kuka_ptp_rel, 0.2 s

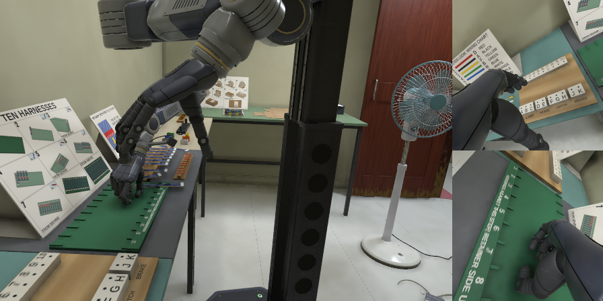R joints 49 41 -109 87 50 -39 -16, 400 -21 -1, 0 0 -100, 43 90 0, 16, tips 17 25 107, 17 69 108, 6 44 74, -10 40 66, -21 39 60. L joints -5 85 91 131 -54 -113 -118, 302 381 274, 0 0 -100, -100 0 0, 96, tips 15 12 123, 21 -106 124, 4 -106 125, -13 -107 122, -28 -104 102. Torso joints 656. Base. Camera 308 833 411, -19 -94 -28, -98 19 4

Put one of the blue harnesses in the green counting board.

R: PTP_REL {A1 1.09, A2 1.08, A3 0.47, A4 3.58, A5 -0.60, A6 -2.62, A7 1.74}
R: GRIP(16.0)
